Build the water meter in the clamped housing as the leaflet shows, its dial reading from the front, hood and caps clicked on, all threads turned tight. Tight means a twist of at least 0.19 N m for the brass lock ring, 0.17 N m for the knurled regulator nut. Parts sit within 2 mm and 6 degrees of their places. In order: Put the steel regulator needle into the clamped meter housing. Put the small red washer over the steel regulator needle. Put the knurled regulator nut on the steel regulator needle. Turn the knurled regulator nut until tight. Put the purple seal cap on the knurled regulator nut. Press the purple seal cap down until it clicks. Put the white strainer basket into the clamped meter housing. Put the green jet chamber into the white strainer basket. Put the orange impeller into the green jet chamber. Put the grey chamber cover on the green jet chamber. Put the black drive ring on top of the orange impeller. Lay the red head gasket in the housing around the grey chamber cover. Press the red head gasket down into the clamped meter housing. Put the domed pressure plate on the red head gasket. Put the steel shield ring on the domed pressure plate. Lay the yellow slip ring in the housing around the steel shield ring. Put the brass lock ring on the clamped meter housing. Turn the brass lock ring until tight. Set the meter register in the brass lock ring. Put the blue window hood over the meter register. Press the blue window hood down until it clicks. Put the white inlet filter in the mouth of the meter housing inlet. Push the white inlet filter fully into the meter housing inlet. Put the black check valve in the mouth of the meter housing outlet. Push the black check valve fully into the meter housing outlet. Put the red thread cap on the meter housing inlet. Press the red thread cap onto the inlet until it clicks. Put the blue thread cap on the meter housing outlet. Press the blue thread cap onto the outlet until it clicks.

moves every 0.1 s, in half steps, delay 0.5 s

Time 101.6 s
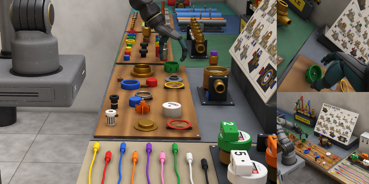C519 R530595622500600500593500462060t513503604i520575605m506576605e439507617

Rt500505500i500495500m500495500
Rt500501500i499500500m500500501
Rt500507500i499498500m500498500
Rt501514499i499494500m500495499
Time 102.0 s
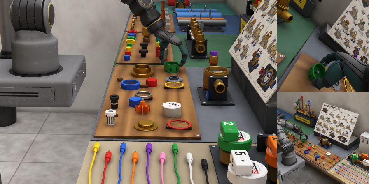C519 R530599622500600500593500462050t513509604i520571605m506571605e440509618

R502496498t501517498i499492499m500492498
R502474498502498502500
R502448496502494500500t501517497i499490499m500491498
R507414488500488500500
R511392477500482500500
R520386453500478500500
R532394427500476500500
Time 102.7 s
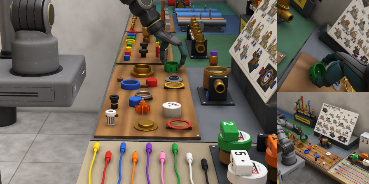C519 R530600622500600500593500462044t513512605i520568606m505568605e440509619

R543416402500476500500
R550438386500476500500
R554456377500476500500
R556464373500478500500
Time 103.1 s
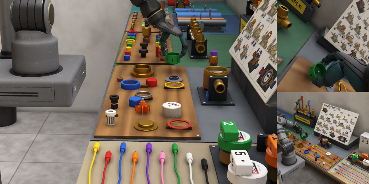C519 R531589621500600500594500467044t513512605i520568606m505568605e439503613

R559468371500478500500
R559468369500478500500
R559472367500478498500
R557478367500478498500
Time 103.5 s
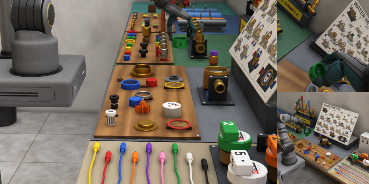C519 R536575609500600500598500479044t513512605i520568606m505568605e441494599

R557500371500474498500
R552526380500472498500
R541556408500474498500
R525572437500478498500
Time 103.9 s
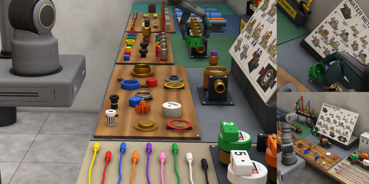C519 R545570590499600500600501491044t513512605i520568606m505568605e448490586

R514562465
hold
hold
hold
